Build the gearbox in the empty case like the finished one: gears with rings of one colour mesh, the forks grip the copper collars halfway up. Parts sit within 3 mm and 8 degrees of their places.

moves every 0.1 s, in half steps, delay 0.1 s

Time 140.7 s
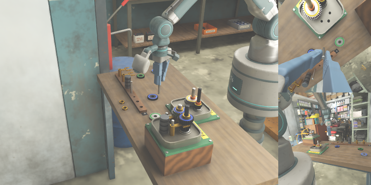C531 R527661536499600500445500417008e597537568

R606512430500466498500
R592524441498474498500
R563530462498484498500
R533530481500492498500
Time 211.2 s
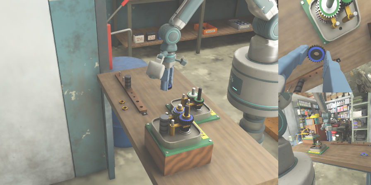C531 R535666538496600494459493409048e597535573

R590432431
R584438435
R576448443498500498500
R557468458
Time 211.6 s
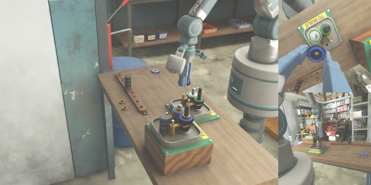C531 R550656527496600494459493409048e611527570

R535484475
R516494489
R506496498
hold
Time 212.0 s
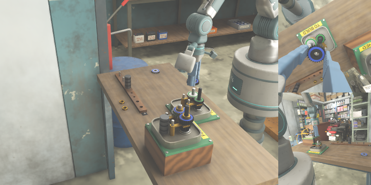C531 R555654524497600493459492409048e614525569

R502496502
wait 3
R506498500
R512500498
R520504493
R526506491
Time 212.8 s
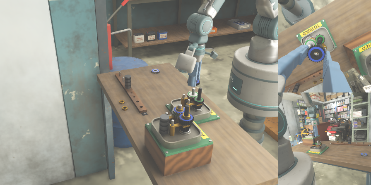C531 R556655523497600493459492409048e615525569

R528508489
R528506489
R522506493
R516502495
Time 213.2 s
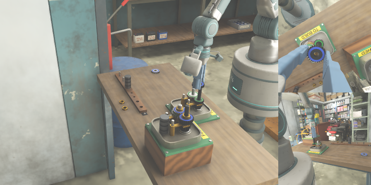C531 R561657521497600493459492409048e616525567

R510502498
R504504500
R502508502
R502512504
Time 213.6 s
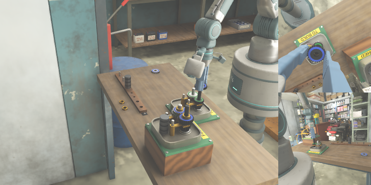C531 R563658520497600493459492409048e616525566

R502518502
R500528502500500502500
R500538500
R502546502
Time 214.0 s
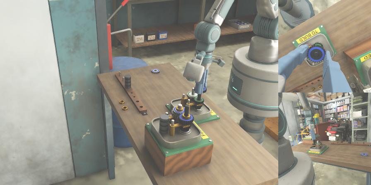C531 R563663520496600493459492409048e613528564

R500542502
R500532502
R500518502
R502508502
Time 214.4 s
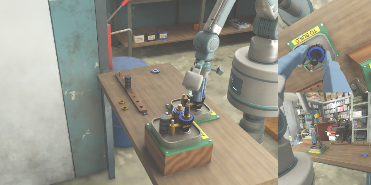C531 R562672520496600493459492409048e609532561

R502502502
R502498502500500500510
R502498502498500500506
hold
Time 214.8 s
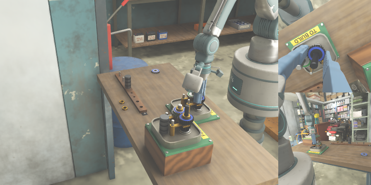C531 R562673520496600493459492409056e609532561

hold
hold
hold
R500496500500500500500
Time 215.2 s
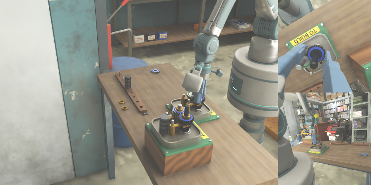C531 R562673520496600493459492409054e609532561

R500492498
R502482498
R502466502
R502440504
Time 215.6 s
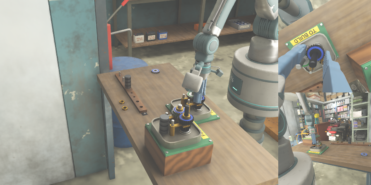C531 R562671519496600493459492409054e611530562

R500420508500500500503
R489418532500502500500
R476434565500506500500
R464462599500512500500
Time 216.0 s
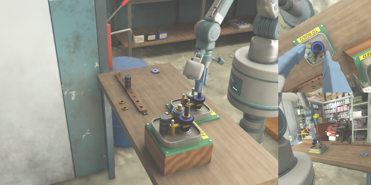C531 R561656523496600493458492410057e617524570

R456484618500518500500
R453496626500520500500
R453500626502522500500
R455498626502524500500
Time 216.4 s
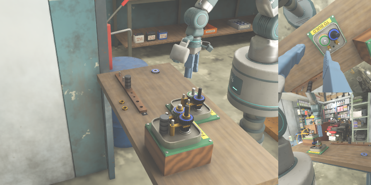C531 R551653546496600492447491415057e615522581

R455498626502526500500
R453498628502528502500
R453500628502530502500
R453500628502530500500
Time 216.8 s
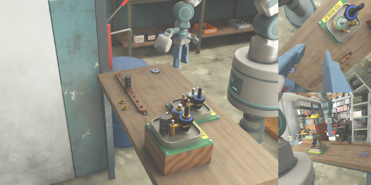C531 R541653571494600493433491427057e611522591

R455500626502530500500
R453498626502528500500
R453498626502528500500
R453500626502526500500
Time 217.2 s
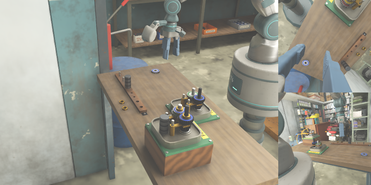C531 R531653596494600494419492442057e605525602

R454504624502526502500
R456520618502524502500
R460544606502522502500
R471582577502518500500
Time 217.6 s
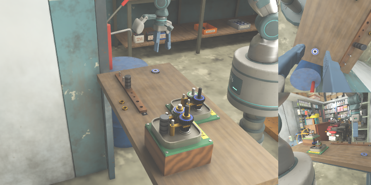C531 R521656621493600495410492457057e596532612

R482610547502514500500
R491616522504508502500
R496606508504504502500
R500578502
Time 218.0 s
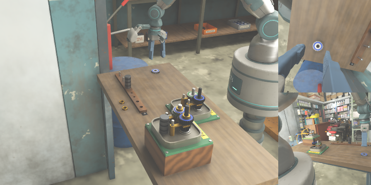C531 R517676630493600497407492464057e584544618

R502550498
R502520498500500502500
hold
hold
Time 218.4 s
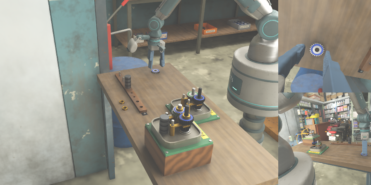C531 R517686630493600497407492465057e581548619

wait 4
R502498496
hold
R502498496
hold
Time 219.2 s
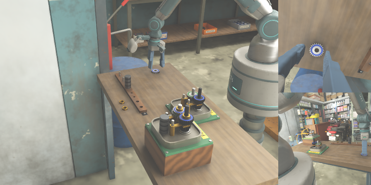C531 R517686630493600497407492465057e581548618

hold
R504510496
R504522496
R506530496
R504528500500500500493
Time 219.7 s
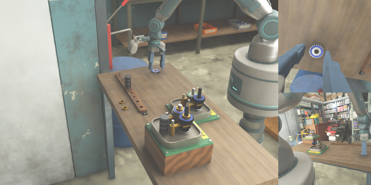C531 R517689629493600497407492465057e579550619

R506520500
R504512500
hold
hold
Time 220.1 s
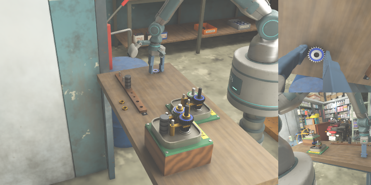C531 R517693629493600497407492465049e578552619

hold
hold
hold
R502502498500500502490
R502502498500500502490
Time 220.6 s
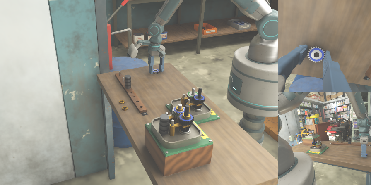C531 R517693629493600497407493465049e578552619

R502502498500500502490
R500502498500500502492
hold
hold
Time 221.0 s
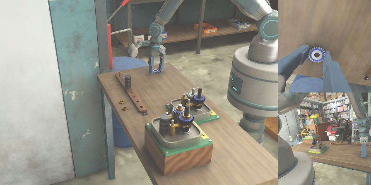C531 R518693630493600497407493465044e578552619

R500502498500500502490
hold
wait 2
R502488498
R504474494
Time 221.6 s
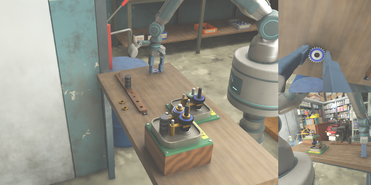C531 R518693629493600497407493464044e578552619

R509448476
R520432451
R529430421
R538440401
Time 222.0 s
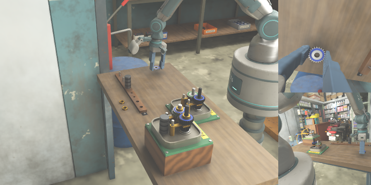C531 R520683623492600498407492465044e585542613

R544454388
R546460384
R546466382
R546466380
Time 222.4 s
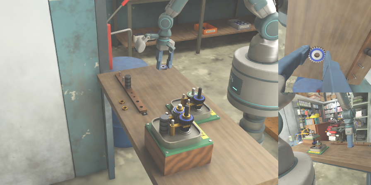C531 R529674601492600498407492465044e593533600

R546468380
R546468380
R546468382498500498500
R546466382
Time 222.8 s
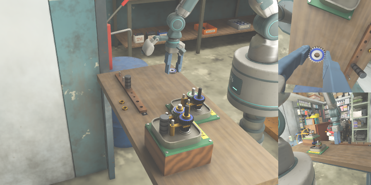C531 R538668577492600498407492465044e602528588

R546468382
R544470384
R540474392
R537478407
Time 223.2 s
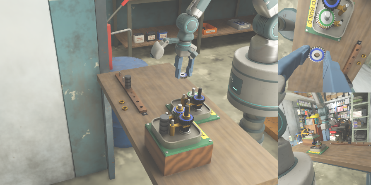C531 R548662554492600499407492465044e610525578

R526488433
R517496459
R507500482
hold
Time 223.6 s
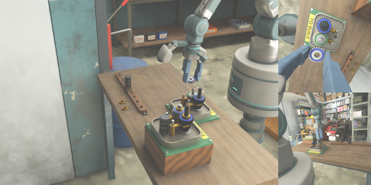C531 R553661542492600498407492465044e612525574

R502496502498500500500
hold
hold
hold
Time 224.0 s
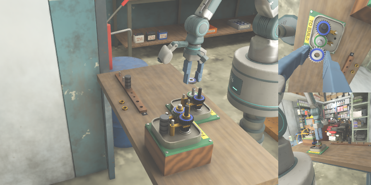C531 R553661541493600497407492465044e612525574

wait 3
R500498504
hold
hold
R502496504
hold
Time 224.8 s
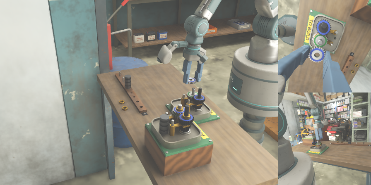C531 R553661542493600497407492465044e612525575

R504496502
R506500494
R507504486
R509508476
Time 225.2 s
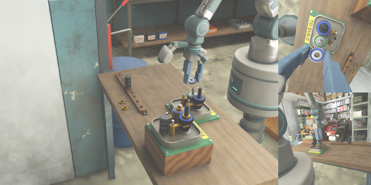C531 R553661540492600497407492465044e612525574

R511510470
R511508472
R509506480
R506504492
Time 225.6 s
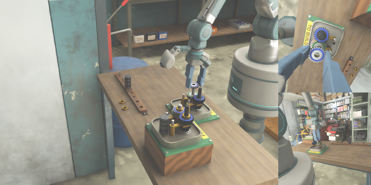C531 R555664535493600498407492465044e612526570

R504504498
R502506502
R502510502
R502518504
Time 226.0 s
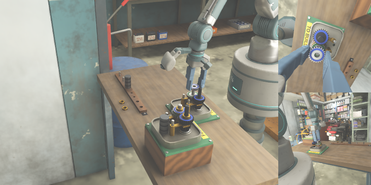C531 R555666534492600497407492465044e611527569

R500524504
R500526504
R502524502
R502518502
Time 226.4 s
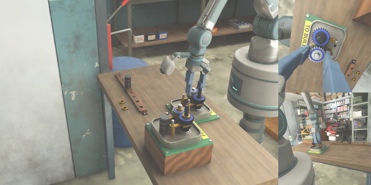C531 R555671535493600497407492465044e607530567

R502510502
hold
R502498502500500500510
R502498502500500502506
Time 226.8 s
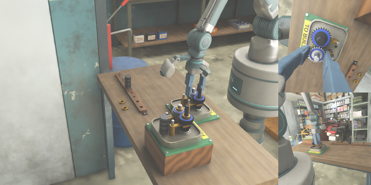C531 R555673535493600497407492465044e606531567

hold
R502498502500500500500
hold
hold
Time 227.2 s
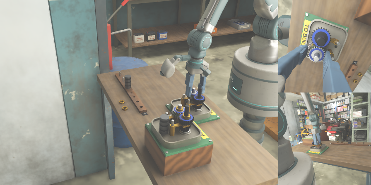C531 R555673534492600498407492465050e606531567

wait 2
R500496502
R498492502
R498482502
R500468502
R492444502
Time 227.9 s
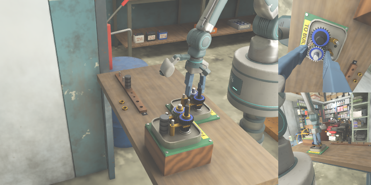C531 R555670535492600498407492465050e608529568

R476430503500500502483
R434446502
R396472504
R372492505498500502500
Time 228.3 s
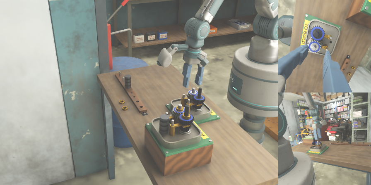C531 R546660534492600498407491465033e607529570

R370496505
R374496507498500506500
R372496507498500506500
R370498507498500506500
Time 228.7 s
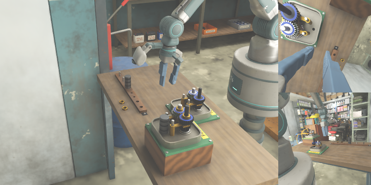C531 R516660534490599497407490465033e593540570

R370500505498500506500
R372504505498500506500
R378514504498500506500
R400550504498500506500
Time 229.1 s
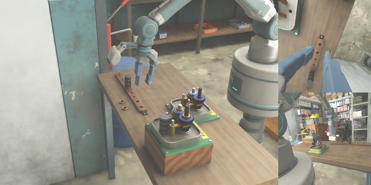C531 R493660535488599496407488465033e578557569

R430586503
R460604501498500504500
R480598501
R496574500
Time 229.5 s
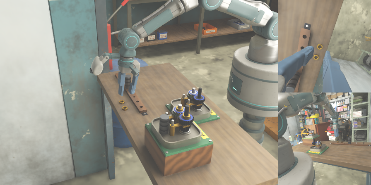C531 R479677535487599495407486465033e569575568

R502546500
R502518500
hold
R502498502
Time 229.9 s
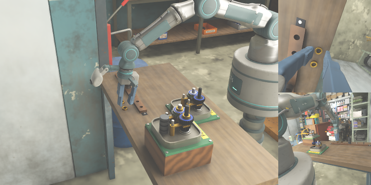C531 R479686534486599495408485465033e567579567

hold
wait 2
R504510502
R506522502
R508530504
